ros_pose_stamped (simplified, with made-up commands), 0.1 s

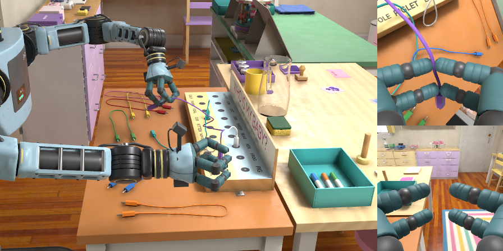R 643 -458 226, 100 0 0, 0 -100 0, 19, tips 19 -18 109, 19 18 109, -19 18 109, -19 -17 109. L 525 13 154, 15 -58 -80, -51 -74 44, 0, tips 19 1 108, 19 -15 107, -19 -8 109, -19 8 109. Base. Camera 462 -1283 696, 9 90 -42, 100 -9 2
right_pose: {position: {x: 0.6426, y: -0.4579, z: 0.2259}, orientation: {x: 0.707, y: 0.000, z: 0.708, w: 0.000}}
right_gripper: {position: 0.0194}
right_thumb: {thumb_x: 0.0186, thumb_y: -0.0180, thumb_z: 0.1088}
right_index: {index_x: 0.0186, index_y: 0.0176, index_z: 0.1090}
right_middle: {middle_x: -0.0186, middle_y: 0.0177, middle_z: 0.1089}
right_ring: {ring_x: -0.0186, ring_y: -0.0173, ring_z: 0.1086}
left_pose: {position: {x: 0.5246, y: 0.0132, z: 0.1539}, orientation: {x: 0.919, y: -0.234, z: 0.152, w: 0.277}}
left_gripper: {position: 0.0000}
left_thumb: {thumb_x: 0.0186, thumb_y: 0.0012, thumb_z: 0.1082}
left_index: {index_x: 0.0186, index_y: -0.0148, index_z: 0.1069}
left_middle: {middle_x: -0.0186, middle_y: -0.0084, middle_z: 0.1094}
left_ring: {ring_x: -0.0186, ring_y: 0.0075, ring_z: 0.1088}
base: {forward: 0.0000, left: 0.0000, turn_left: 0.000}

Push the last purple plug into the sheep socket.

right_pose: {position: {x: 0.6426, y: -0.4582, z: 0.2257}, orientation: {x: 0.707, y: 0.000, z: 0.708, w: 0.001}}
right_gripper: {position: 0.0191}
right_thumb: {thumb_x: 0.0186, thumb_y: -0.0179, thumb_z: 0.1088}
right_index: {index_x: 0.0186, index_y: 0.0175, index_z: 0.1090}
right_middle: {middle_x: -0.0186, middle_y: 0.0176, middle_z: 0.1089}
right_ring: {ring_x: -0.0186, ring_y: -0.0172, ring_z: 0.1087}
left_pose: {position: {x: 0.5622, y: 0.0296, z: 0.1752}, orientation: {x: 0.856, y: -0.255, z: 0.284, w: 0.349}}
left_thumb: {thumb_x: 0.0186, thumb_y: -0.0036, thumb_z: 0.1043}
left_index: {index_x: 0.0186, index_y: -0.0072, index_z: 0.1028}
left_middle: {middle_x: -0.0186, middle_y: 0.0022, middle_z: 0.1015}
left_ring: {ring_x: -0.0186, ring_y: -0.0022, ring_z: 0.1020}
